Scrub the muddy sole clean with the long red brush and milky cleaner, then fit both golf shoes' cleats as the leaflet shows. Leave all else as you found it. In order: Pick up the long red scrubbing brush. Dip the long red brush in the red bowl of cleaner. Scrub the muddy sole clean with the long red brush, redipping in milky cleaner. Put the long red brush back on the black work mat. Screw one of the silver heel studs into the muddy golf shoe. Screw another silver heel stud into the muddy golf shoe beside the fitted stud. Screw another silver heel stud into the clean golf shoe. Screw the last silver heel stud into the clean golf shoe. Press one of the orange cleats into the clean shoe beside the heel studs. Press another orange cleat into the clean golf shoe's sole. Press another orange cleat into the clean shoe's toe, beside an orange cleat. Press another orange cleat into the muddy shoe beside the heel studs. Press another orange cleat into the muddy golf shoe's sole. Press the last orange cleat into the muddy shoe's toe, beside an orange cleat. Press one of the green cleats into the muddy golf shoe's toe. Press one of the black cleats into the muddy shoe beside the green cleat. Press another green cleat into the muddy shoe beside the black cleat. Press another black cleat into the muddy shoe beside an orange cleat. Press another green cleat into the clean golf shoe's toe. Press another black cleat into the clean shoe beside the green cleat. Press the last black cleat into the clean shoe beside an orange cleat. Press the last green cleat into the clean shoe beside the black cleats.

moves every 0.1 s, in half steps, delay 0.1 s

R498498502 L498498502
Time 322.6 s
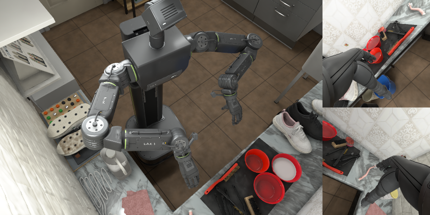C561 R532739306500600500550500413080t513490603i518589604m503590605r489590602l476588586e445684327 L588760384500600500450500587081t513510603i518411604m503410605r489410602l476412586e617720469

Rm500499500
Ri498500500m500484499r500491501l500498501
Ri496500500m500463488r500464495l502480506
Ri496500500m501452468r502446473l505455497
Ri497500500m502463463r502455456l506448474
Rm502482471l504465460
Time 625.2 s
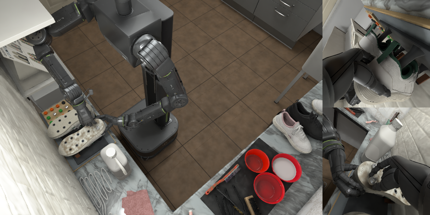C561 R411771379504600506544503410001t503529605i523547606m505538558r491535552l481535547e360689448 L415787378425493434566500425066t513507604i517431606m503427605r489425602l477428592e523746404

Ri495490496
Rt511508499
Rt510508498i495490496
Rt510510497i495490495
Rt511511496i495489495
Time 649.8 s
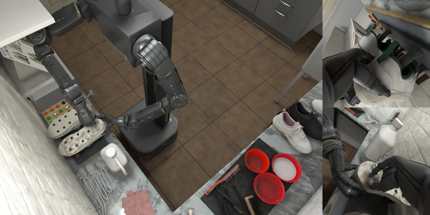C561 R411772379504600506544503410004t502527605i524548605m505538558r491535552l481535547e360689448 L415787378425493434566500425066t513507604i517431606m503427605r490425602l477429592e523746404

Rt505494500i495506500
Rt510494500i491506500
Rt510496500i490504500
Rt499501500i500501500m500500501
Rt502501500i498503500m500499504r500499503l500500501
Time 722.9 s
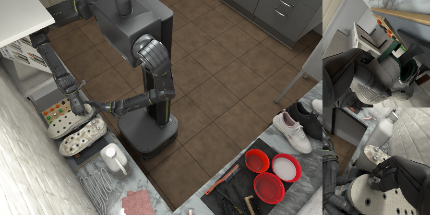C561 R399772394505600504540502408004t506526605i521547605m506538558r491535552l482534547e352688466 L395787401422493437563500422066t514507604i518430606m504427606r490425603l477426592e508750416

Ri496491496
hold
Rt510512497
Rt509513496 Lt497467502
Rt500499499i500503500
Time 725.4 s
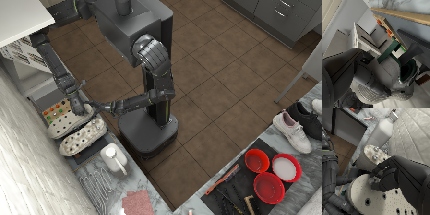C561 R399772394504600504540502408003t505527605i522547605m506538558r491535552l482534547e352688466 L395787401422493437563500422066t514507604i518430606m504426606r490425603l477426592e508750416

Rt497499499i502504500 Lt496467501r501504500
Rt497498499i503505500
Rt501496500i500506501
Rt506495500i495506500
Rt510496500i491505500
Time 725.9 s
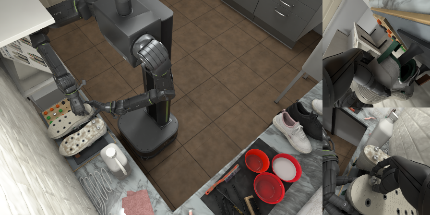C561 R399772394505600504540502408010t504523604i522553605m506538558r491535552l482534547e352688466 L395787401422493437563500422066t513507604i518430606m504426606r491425603l477426592e508750416

Rt510497500i490503500
Rt500501500i500500501m500500501
Rt501501500i497501500m500499504r500500502l500500501
Rt501501500i498501500m499498505
Rt502504500i496498499r500499503l500499503
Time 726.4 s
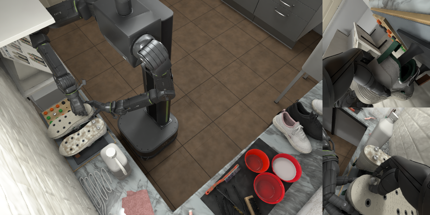C561 R399772394505600504540502408013t511521604i514556606m506537561r491535554l482534548e352688466 L395787401422493437563500422066t513507604i518430606m504426606r491425603l477426592e508750416

Rt502505500i499495500
hold
Rt501500500i500495500
Ri501493500l501500500 Lt498467501r500504500
Ri501492500
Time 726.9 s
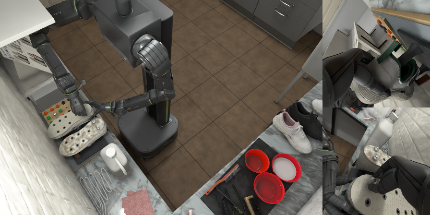C561 R399772394505600504540502408010t512521605i513553606m505536563r491534555l482533550e352688466 L395787401422493437563500422066t513507604i518430606m504426606r491425603l477426592e508750416

Rt501504499i501496499
Rt501509498i501492497m500500499r500500499l500500499
Rt501512497i501490495m501500497r500500497l500500498
Rt501512497i501490496
Rt501513497i502488496m500500497l501500498
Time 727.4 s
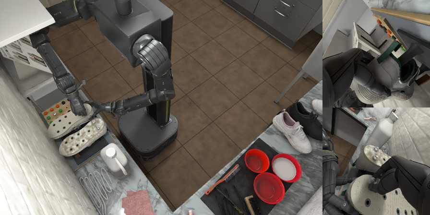C561 R399772394505600504540502408007t512523604i513550605m505536561r491534553l482533548e352688466 L395787401422493437563500422065t513506604i518430606m504426606r490425603l477426592e508750416

Rt501514497m500500497r500500498l501501498
Rr500500498
Rm500500497r500500498l500500498
hold
Rm500500497r500500498l500500498
hold
hold
Rm500500498r500501498l500501499
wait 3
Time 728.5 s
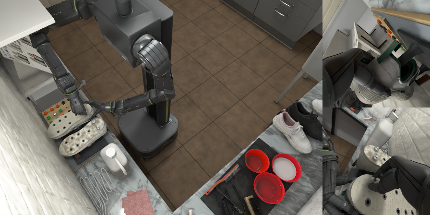C561 R399772394505600504540502408007t512524605i513551606m506537553r492535548l482535543e352688466 L395787401422493437563500422065t513507604i518430606m504426606r490425603l477426592e508750416

Rm500501499r500501499l500501499
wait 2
Rt501506498i501494498m500499501r500499501l500499501
Rt500496500i500504500m500499502r500499502l500499502
Rt498495500i501505500m500499503r500499503
Rt494497500i505503500m500500503l501500502
Rt490501500i510499500r500500502l501500502
Rt488505500i511495500m500500502r500500502
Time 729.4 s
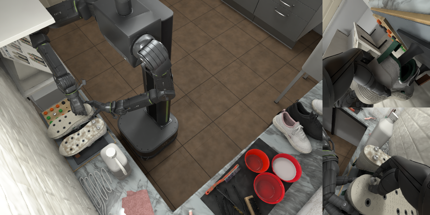C561 R399772394505600504540502408012t507520605i518554606m506537556r492534550l482534545e352688466 L395787401422493437563500422065t513506604i518430606m504426606r490425603l477426592e508750416

Rt492507500i508494500
Rt499509500i501492499l500500501
Rt507512499i495489497m500500501r500500501
Rt511514498i493486495
Rt512509499i493488496m500500501
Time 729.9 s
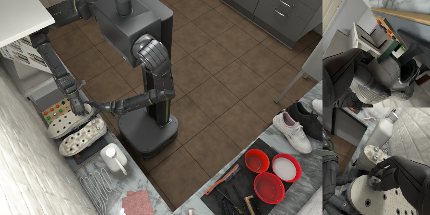C561 R399772394505600504540502408002t501528605i525549606m506536558r492534552l482534547e352688466 L395787401422493437563500422065t513506604i518430606m504426606r490425603l477426592e508750416

hold
Rt512508498i493487495m500500501l500499501
Rt512509498i494487495
R502500502500500500500t512510497i493486494
Rt512511497r500500501
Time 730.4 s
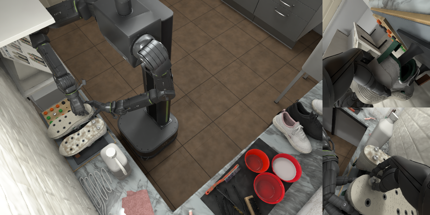C561 R399772394505600504540502408005t504526605i521551607m506536559r492534553l482533548e352688466 L395787401422493437563500422065t514506604i518430606m504426606r490425603l477426592e508750416

Rt512513496
Rt512514496i496485494
hold
Rt505512497i498487495
Rt503503499i499495498
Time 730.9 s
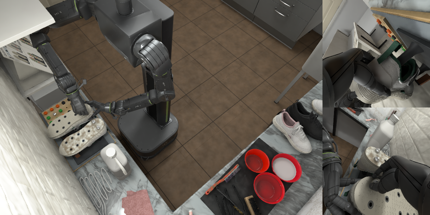C561 R400771394506600505541502409001t515529604i514550606m506536559r492534553l482533548e352688465 L394786400422493438562500422065t512506604i518430606m504426606r490424603l477426592e507751415

Rt499492501i499505500 Lt499468502m501516497l499500500
Rt498488501i498507500
Rt496489501
Rt495494500
Ri500501500
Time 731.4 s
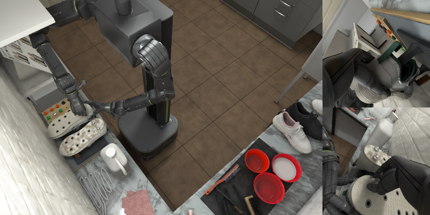C561 R398772394505600505540502408013t514520604i513555605m506536559r492534553l482533548e352688466 L394787401422493438562500422066t513506604i518430606m505426606r490424603l477425592e508751416

R504498502t499500500
Ri500501500m500500501 Lt500468502i499521496m499516497r499505500l500501500
Rt500502500i500502500m500500502r500500502l500500501
Rt499501500
Rt499501500i500501500m500500502l500500501 Ll500501500
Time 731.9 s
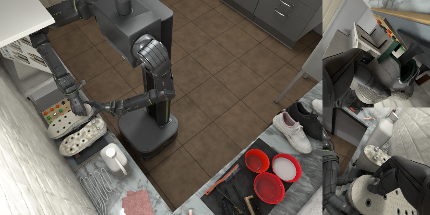C561 R399772394505600504540502408013t513521604i513557605m506536561r492534555l482533549e352688466 L395787401422493437563500422066t514507604i518430606m504426606r490424603l477427592e508750416

R500500502t499501500m500500502l500500501
R498500502t500503500i500496500l501500501
Rt500505500i500495500
Ri500495500 Lr501505500l500502500
R500500502t500504500i500499500
Rt500504499i501494498
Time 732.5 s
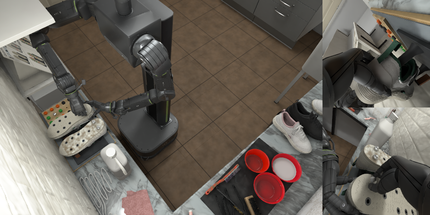C561 R398772394505600504540502408008t513525605i513554606m506536562r492534555l482533550e352688466 L395787401422493437563500422066t515507604i518430606m504426606r490425603l477428592e508750416

Rt501516494i503482493m500500498r500500498l500500499
Rt502527488i505471486m500500497l500500498
Rt503530485i506469483r500500497
R502500500500502502500m500500497l500500498
R502500502502514502500i506469483m500500497r500500498l500500498 Lt497468502
R502500502502528502500r500500498
R502500502502538502500m500500497r500500498l501501498
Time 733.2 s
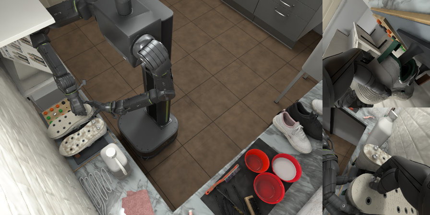C561 R398772394504600505534503406004t512527604i513552605m506537557r492534552l482533546e352691468 L395787401422493437563500422066t514507604i518430606m504426606r490425603l477428592e508750416

R500500502502542502500
R500500500502542502500t505530486i506470484m500500497r500500498l500501498
R500500500502542502500
R502500500500542504500
R502500500500542504500t505530485m500501498r499501498l500501499e510532504
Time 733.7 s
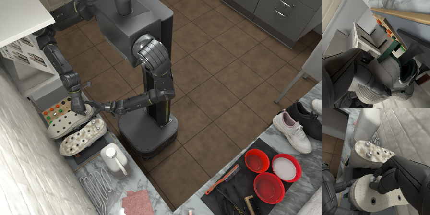C561 R398772394505600505504505400005t512526604i513551605m506537554r492534549l482534544e354701473 L395787401422493437563500422066t514507604i518430606m504426606r490425603l477428592e508750416

R502500502502542504500 Lt496467502l500502500
R500500500502538502500
R500500500502526502500
Rt508531485r500501499l500500499
hold
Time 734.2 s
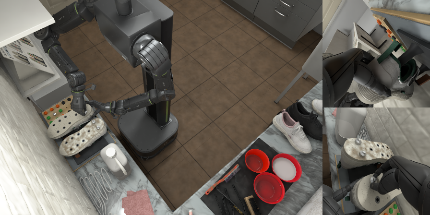C561 R398772394505600505481505402005t509526604i514551605m506538553r491535548l482535543e356705472 L395787401422493437563500422066t513507604i518430606m504426606r490425603l477428591e508751416

Lt497467502l500503501
hold
Rt510530486i505473486
R502498502t505515495i502486495 Ll501502500
Rt499500500i500499500
Rt500499500i500501500
R502498502t500499500i500501500
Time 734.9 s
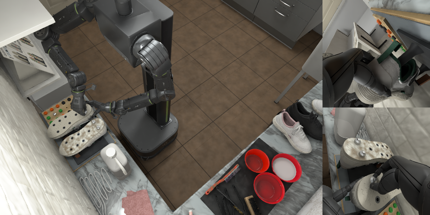C561 R398772394504600505481506402007t509525604i514552605m506538553r491536547l482535542e356705472 L394787401422493437563500422066t513507604i518430606m504426606r490425603l478428591e508751416

R500488500t501499500i500502500
R500472500t500497500i500503500
R488456502500504500500t502493500i500507500m500499504r500498502l500499501
R468448509498508500500t502498500i499503500m500498506r500498505l500498504
R439456518498516502500t502497500i499504500m499499507r500499504l500499503
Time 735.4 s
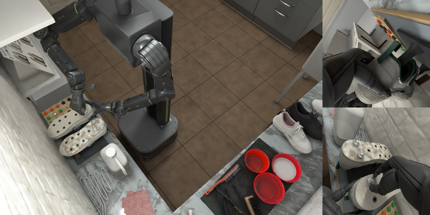C561 R397767394504600505480506402014t510520604i514557605m506537554r491535548l482535543e354702474 L395787401422493437563500422066t513507604i518430606m504426606r490425603l478428591e508751416

R409472529498522502500t502500500i499501500m499500505r500500503l501499505e480466561
R389486536498526502500t502498500i500502500m500501504r500500502e483466569
R379494541498528504500t501499500m500500502l501499503
R379496541498528504500m500500502r500500502
R379496541498530504500r500500502l500500502
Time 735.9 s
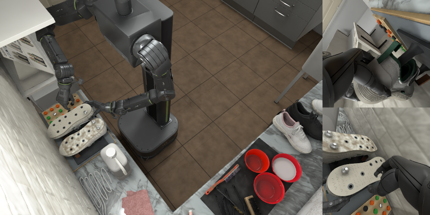C561 R376763400503600503464504407017t513519604i513560605m505536561r492534553l482533549e351696488 L394787401422493437563500422066t513507604i518430606m504426606r490425603l478428591e508751416

R379504539498530504500
R383516536498530504500r500500502
R395542530500528504500 Ll500503501
R411568521500524504500e506520504
R428594511498520504500e509536486
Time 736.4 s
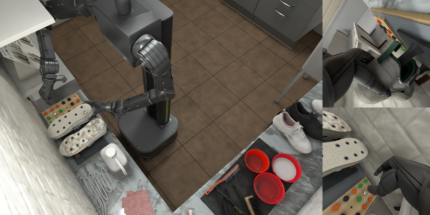C561 R351766408502600501445502417017t513519604i513560605m505536562r492534555l482533550e351696496 L394787401422493437563500422066t513507604i518430606m504426606r490425603l478429592e508751416

R442608504498518504500
R454616504498516504500 Ll500502500
R460620508500514502500
R470610511
R481594515
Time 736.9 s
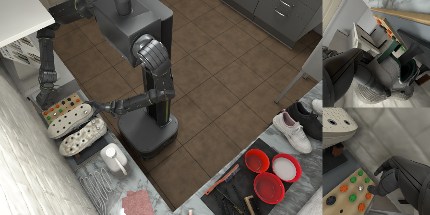C561 R339790409501600501435501424017t513519604i513560605m505536562r492534555l482533550e355707491 L394787401422493437563500422066t513507604i518430606m504426606r490425603l477429592e508750416

R490564512
R498534508498500502500
R502512504
hold
hold
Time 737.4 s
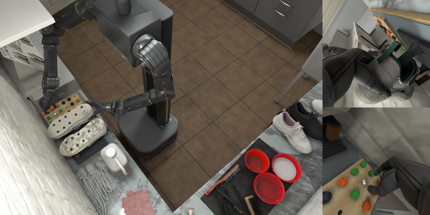C561 R337800411500600500434500425017t513519604i513560605m505536562r492534555l482533550e358712490 L394787401422493437563500422066t513507604i518430606m504426606r490425603l477429592e508750416

R504502498
R504516494e503506484
R506530490
R506538490 Lr500505500l501503501
R506538494
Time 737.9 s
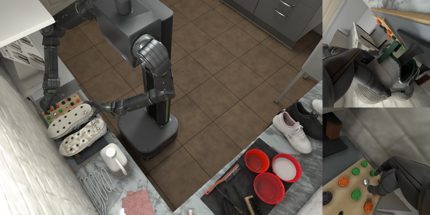C561 R337804410500600500434500425017t513519604i513560605m505536562r492534555l482533550e359714487 L394787401422493437563500422066t513507604i518430606m504426606r490425603l477429592e508750416

R502528498
R502520500
R502510500 Ll500502500
hold
R502500500
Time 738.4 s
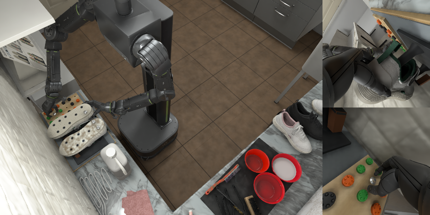C561 R337809410500600500434500425017t513519604i513560605m505536562r492534555l482533550e361717485 L394787401422493437563500422066t513507604i518430606m504426606r490425603l478429592e508750416

hold
Rt500504500i500495500
hold
hold
Rt500503500i500495500
Rt500503500i500495500
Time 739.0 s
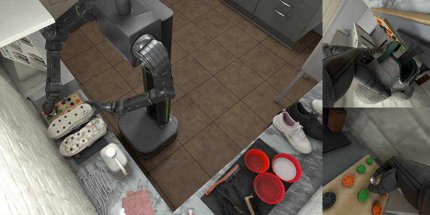C561 R337809410500600500434500425011t513522604i513556605m505536562r492534555l482533550e361717485 L394787401422493437563500422066t513507604i518430606m504426606r490425603l477429592e508750416

Ri500495500
Rt500503500i500494500
Rt500501500i500497499
Rt500506498i501493497m500500499r500500499l500500499
Rt501511497i502489496m500500497r500500497l501500498
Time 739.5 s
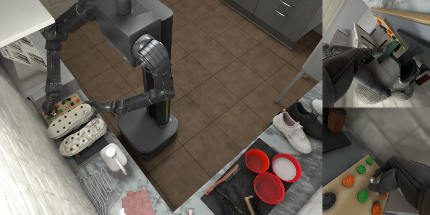C561 R337809410500600500434500425008t513523605i513552606m505536562r492534555l482533550e361717485 L394787401422493437563500422066t513507604i518430606m504426606r490425603l477429592e508750416

R502492500t501512496
R502480500t501512497m500500497l501500498
R504454498i502490497m500500497r500500498l500500498
R508422494i502489496r500500498
R514396491500496500500m500500497r500500498l500500498e467438527 Lm501515496l501503501
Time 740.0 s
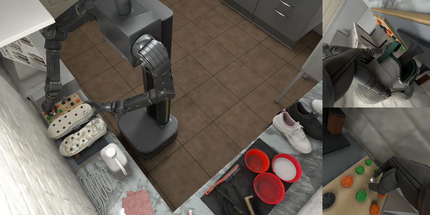C561 R337805409500600500434500425006t513525604i514552605m505536558r492534552l482533547e359714487 L394787401422493437563500422066t513507604i518430606m504426606r490425603l477429592e508750416

R520380489500488500500
R528374489502476498500m500500497r500500498l500501498
R536374491502466498500
R544378492502458496500
R548384492502452496500m500501498r500501498l500501498e477414521
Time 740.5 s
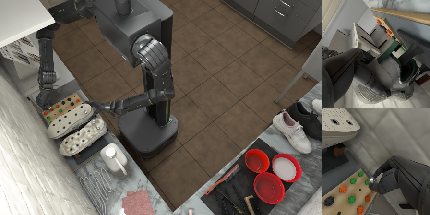C561 R342780407500600500445500416006t513525604i514551605m505537554r492534549l482534545e352698494 L394787401422493437563500422066t513507604i518431606m504427606r490425603l478429592e508750416

R554400492502450496500
R560422492502450496500
R568450491502452496500
R574472489502452496500t502511497r500501499
R578488489500452496500
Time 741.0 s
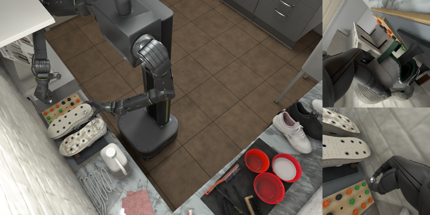C561 R353763406502600502477502403007t512525604i514551605m505538553r492535548l482535543e349686495 L394787401422493437563500422066t513507604i518431606m504427606r490425603l478429592e508751416

R582498489500452496500
R584502491500452498500
R584504489502452498500e496486458
R584504491502452498500e496480454 Lt498467502m500515497l500502500
R584504489502452496500
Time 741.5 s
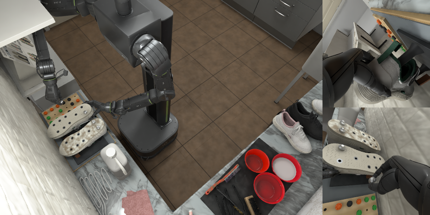C561 R370763404503600503512503401007t513525604i514551605m505538553r492535547l482535543e349684488 L394787401422493437563500422066t513507604i518431606m504427606r490425603l478429592e508751416

R578502491502456496500
R568502491500464498500
R548502496500474498500
R528500497
hold
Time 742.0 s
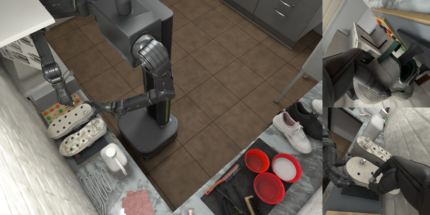C561 R384764402503600504539503408007t513525604i514551605m505538553r492535547l482535543e349682480 L395787401422493437563500422066t513507604i518430606m504427606r490425603l478429592e508751416

hold
hold
R524510501500498498500
R542520502 Ll500503501
R546532504
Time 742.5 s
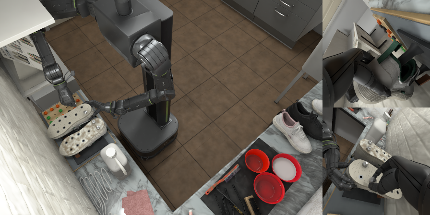C561 R387765402504600504540502409007t513525604i514551605m505538553r492535547l482535543e349684479 L394787401422493437563500422066t513507604i518431606m504427606r490425603l478428592e508751416

R536536503
R520530503
R510522502
Rt503512497i501490497r499501500
hold
